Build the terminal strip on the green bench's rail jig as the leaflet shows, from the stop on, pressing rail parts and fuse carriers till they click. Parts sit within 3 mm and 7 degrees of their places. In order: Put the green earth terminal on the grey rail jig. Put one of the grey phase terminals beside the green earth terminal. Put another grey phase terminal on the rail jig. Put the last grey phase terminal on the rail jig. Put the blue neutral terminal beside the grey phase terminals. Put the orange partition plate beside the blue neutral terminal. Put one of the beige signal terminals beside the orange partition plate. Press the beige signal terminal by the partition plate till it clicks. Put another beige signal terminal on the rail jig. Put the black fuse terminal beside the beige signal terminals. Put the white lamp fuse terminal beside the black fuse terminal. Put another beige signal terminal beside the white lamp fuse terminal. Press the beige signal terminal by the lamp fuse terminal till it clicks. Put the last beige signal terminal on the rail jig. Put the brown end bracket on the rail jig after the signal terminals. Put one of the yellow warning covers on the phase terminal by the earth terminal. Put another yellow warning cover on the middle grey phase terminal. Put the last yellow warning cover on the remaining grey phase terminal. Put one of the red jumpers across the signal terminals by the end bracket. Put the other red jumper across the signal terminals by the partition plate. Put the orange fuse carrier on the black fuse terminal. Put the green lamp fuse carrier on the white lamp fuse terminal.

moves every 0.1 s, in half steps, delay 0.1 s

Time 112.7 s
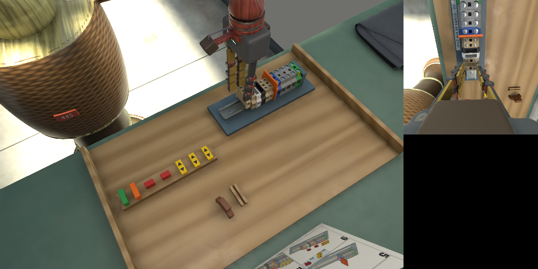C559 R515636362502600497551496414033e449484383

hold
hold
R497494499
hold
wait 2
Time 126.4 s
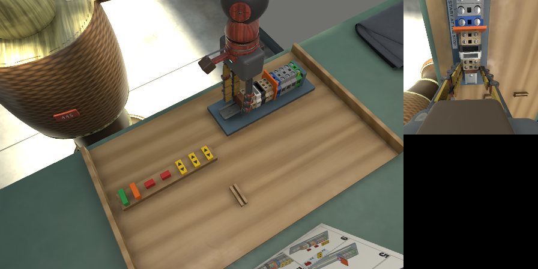C559 R513646360502600497551497414048e453490380

hold
R496494501
R496492501
R498476501
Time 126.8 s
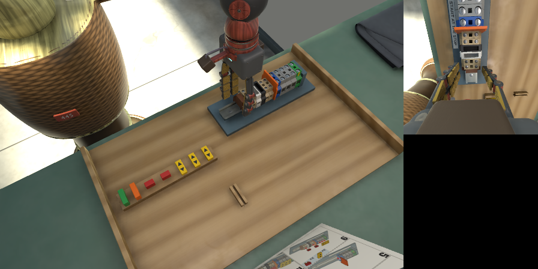C559 R513645360502600497551496414061e453490380

R497456499500502500500
R491442493
R482444479500500500485
R465462449501500502500
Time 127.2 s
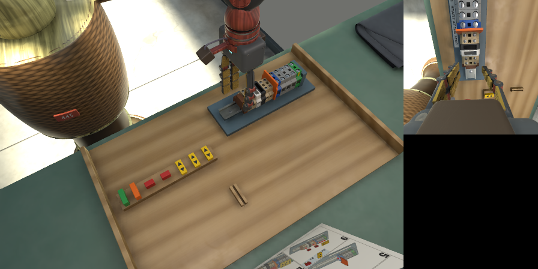C559 R512638360502600497551496414061e449485381

R447484419
R437498402503500501500
R434506398503500501500
R440522411
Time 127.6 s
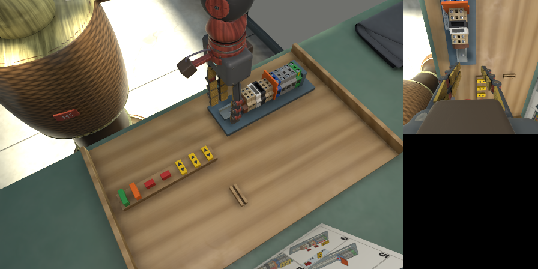C559 R503634344501600499551498414052e442482374

R451536430501500502500
R470542458
R484540480499500503500
R494522496
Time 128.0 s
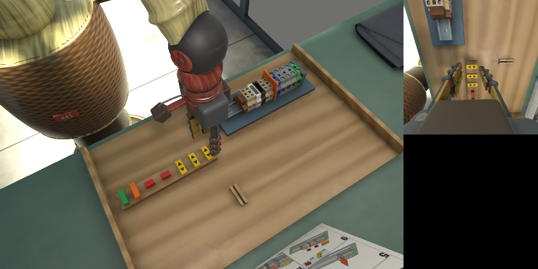C559 R493641329501600501551500414046e441486363

R496506501
hold
hold
R498508501
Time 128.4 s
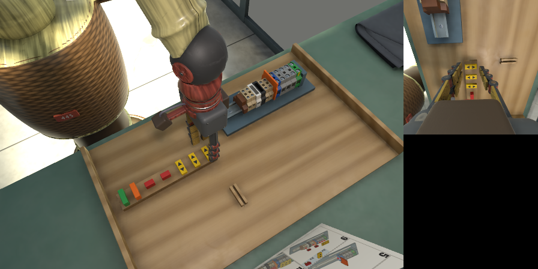C559 R493644328500600500551500414046e442488362

R498520501
R499524503
R498518501499500498479
R498508501
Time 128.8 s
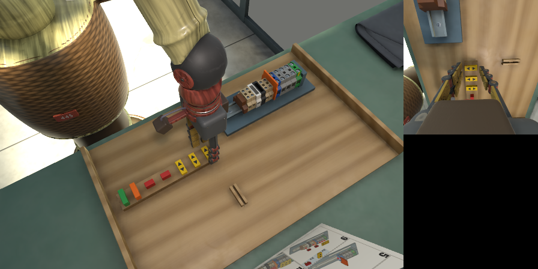C559 R493648328500600500551501414046e444490361

R496500501
hold
hold
hold
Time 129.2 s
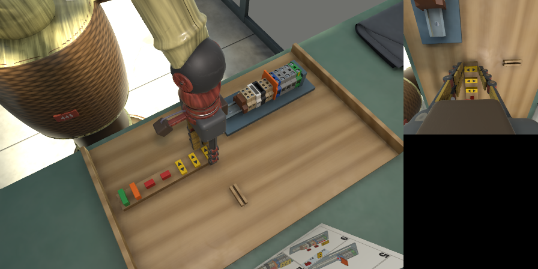C559 R493649328500600500551500414038e444491360

R498498501
hold
hold
R499472503
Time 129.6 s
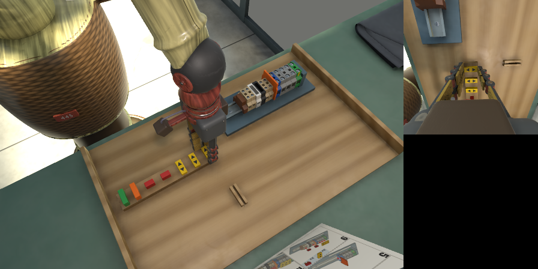C559 R493649328500600500551500414035e445491360

R502440506
R512408517
R527396533
R553408553
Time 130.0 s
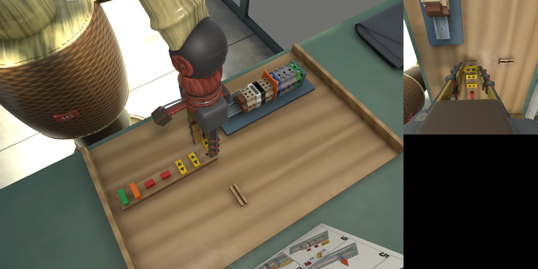C559 R494639329501600500551499414035e440485365

R573434572
R587466583
R593486588
R592496590
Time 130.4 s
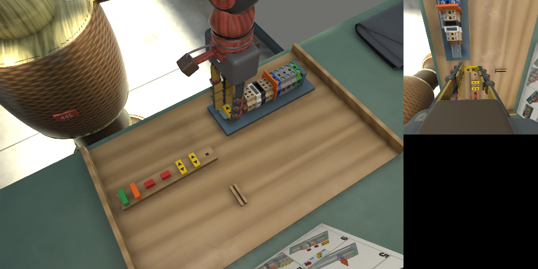C559 R508624343500600499551499414035e441480375

R593498592
R591500593
R590504591502500499500
R586510584
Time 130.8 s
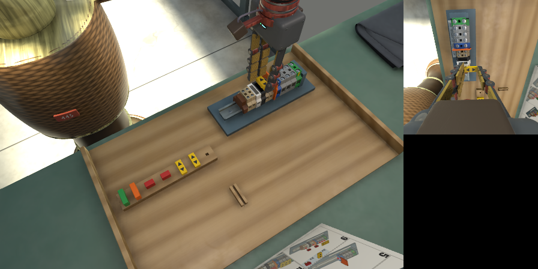C559 R531625364500600499551499414035e455486385

R576516575
R554520555
R531522533
R512514515
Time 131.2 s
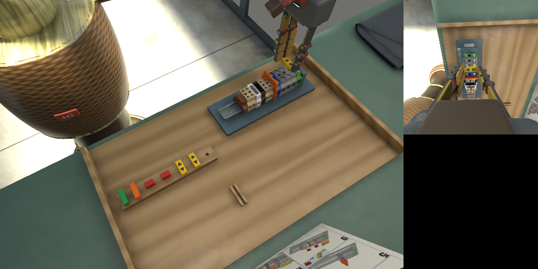C559 R544628377499600499551500414035e462492390

hold
R496498501
hold
hold
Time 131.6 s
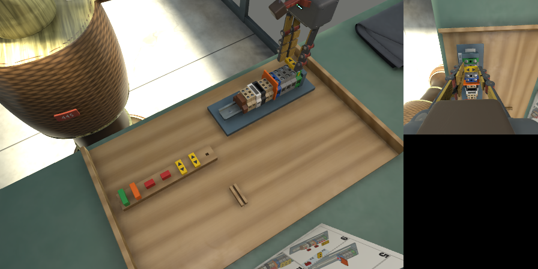C559 R546630379500600500551500414035e464494390

hold
R496498501
R496502501
R496506501
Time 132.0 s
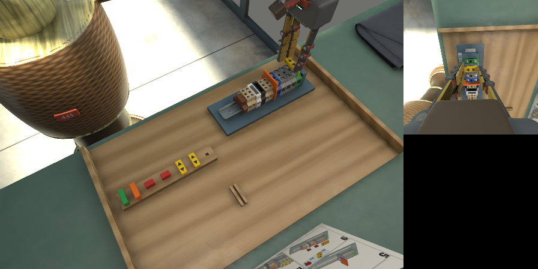C559 R546631379500600500551500414035e464494390

R496508501
R498506501
R498504501
R499504503
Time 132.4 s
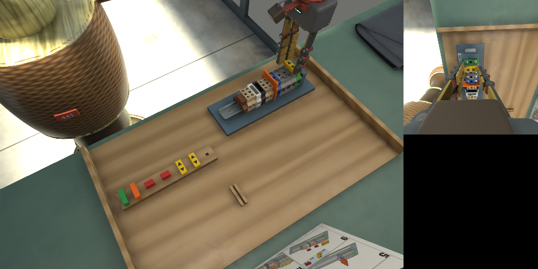C559 R546633379500600500551500414035e465495390

R499504503
R496504501
R496504501
R494506502
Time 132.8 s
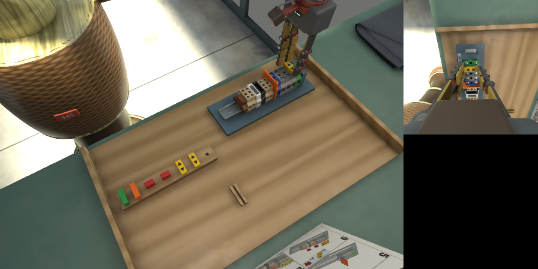C559 R546634379500600500551500414035e466496390

R494510502
R494512502
R492516503
R498498501500500500500
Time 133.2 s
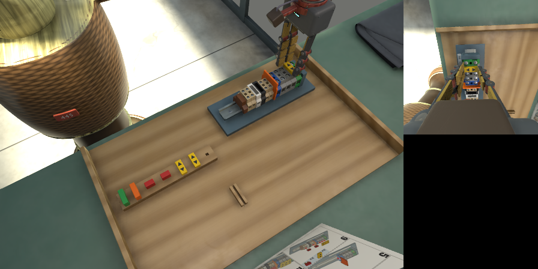C559 R546635379501600500551500414035e466496390

hold
hold
hold
hold
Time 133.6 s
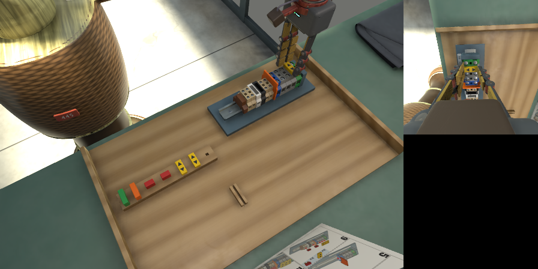C559 R546635379500600500551500414035e466496390

hold
R497498503500500500511
R497496503
hold
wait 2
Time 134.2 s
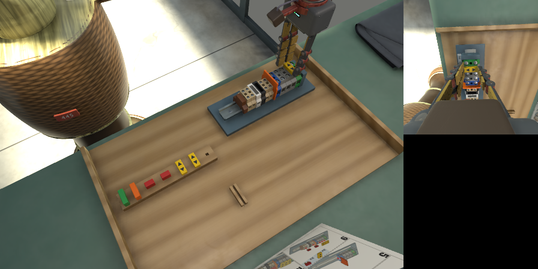C559 R546635379500600500551500414038e466496390

hold
R496494499
R489482493
R480468486
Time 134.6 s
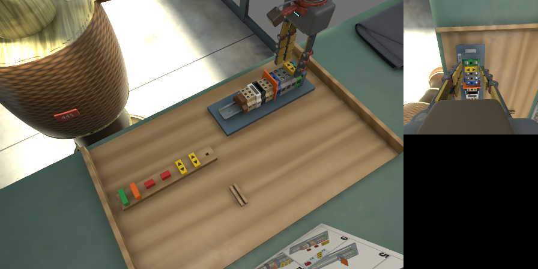C559 R546634379500600500551500414046e465496390

R457462464
R433466443
R417474428
R413482423
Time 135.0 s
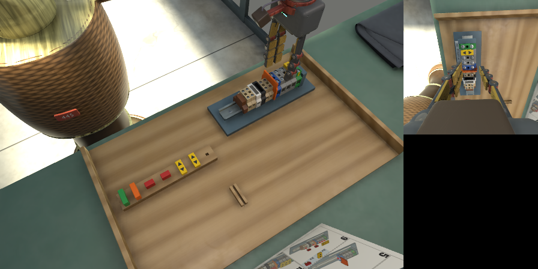C559 R536628370501600500551500414046e458489387

R410490422
R410494422
R408496423
R408498423
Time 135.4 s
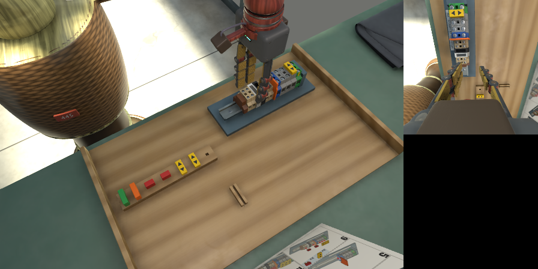C559 R517626353501600501551500414046e447482379

R410502422
R410510422
R413522423
R416534426
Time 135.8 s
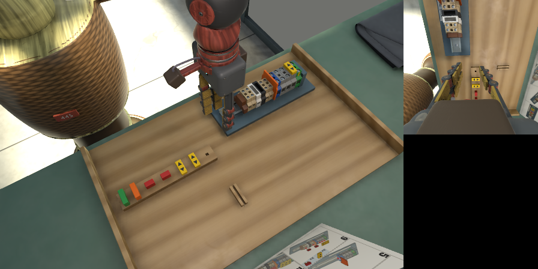C559 R498628336501600501551500414046e438479371

R430550440
R448560457
R470556477
R488544490
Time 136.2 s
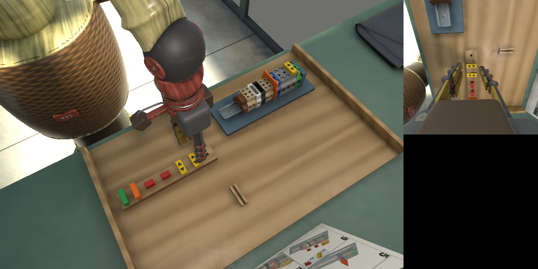C559 R485639324501600501551501414046e435483362

R497524497
R496508501498500501500
hold
hold
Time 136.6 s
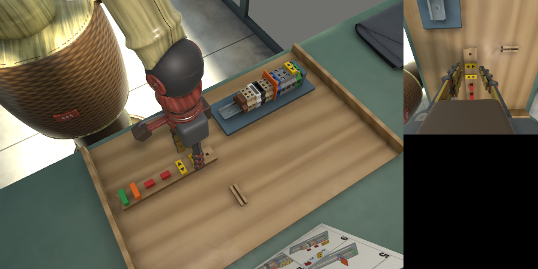C559 R485644323500600500551500414046e438487359

R496508501
R498520501
R498522501
R498516501500500500479
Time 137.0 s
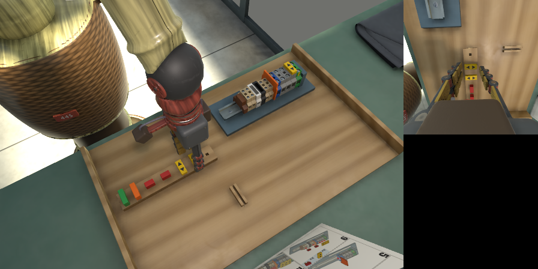C559 R485647323500600500551500414046e439488359

R498508501
hold
R498498501
hold
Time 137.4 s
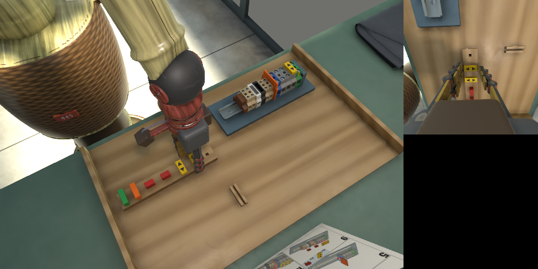C559 R485649323500600500551500414039e440490358

hold
hold
hold
R499474503
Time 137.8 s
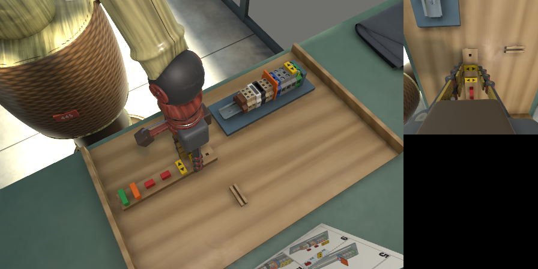C559 R485649323500600500551500414035e440490357

R503448508
R515418518
R527408533
R547412549
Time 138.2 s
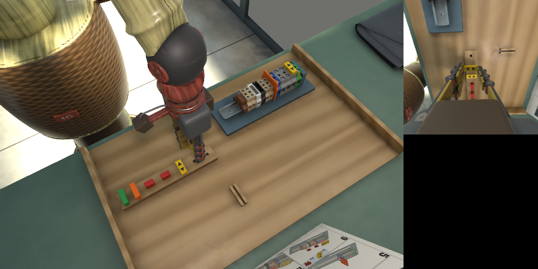C559 R487638326500600500551500414034e437484362

R563428562500500500500
R577448572
R584464578
R584480580499500498500
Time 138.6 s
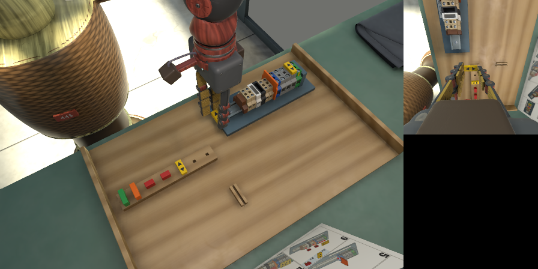C559 R501624339500600499551499414034e436478372

R585490582
R584496585499500496500
R586498584
R585504582499500496500
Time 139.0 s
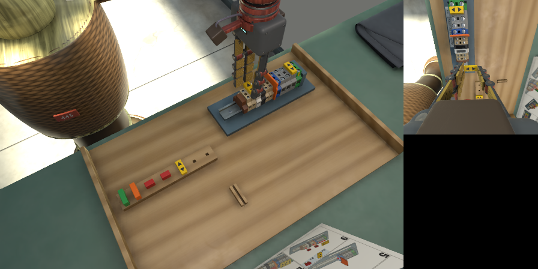C559 R520623356501600497551497414034e444480381

R582510581
R575516573
R563522562
R543528542
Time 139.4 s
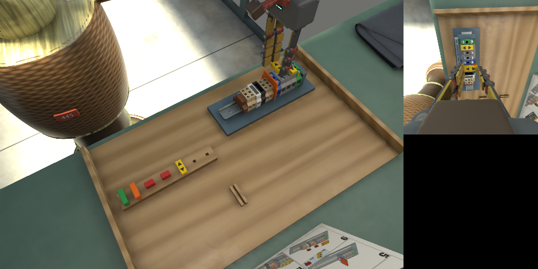C559 R537626372501600496551496414034e455486388

R521528524
R508518510
hold
hold
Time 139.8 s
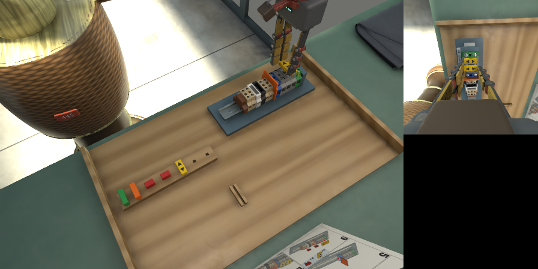C559 R542631377502600496551496414034e461491390

R496496501
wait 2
R498498501
R498500501500498500500
R496504501
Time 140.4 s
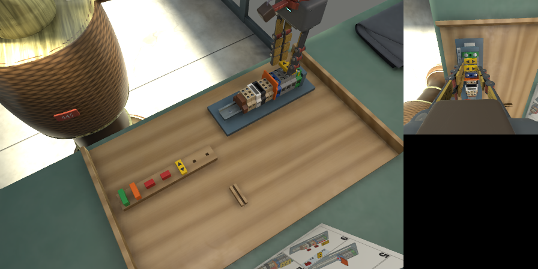C559 R542631377502600497551496414034e461492390

R496506501
R498506501
R498506501
R498506501
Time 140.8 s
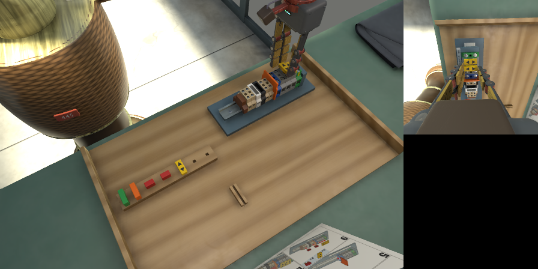C559 R542633377502600497551496414034e462493390

R498504501
R496504501
R496506501
R494508502
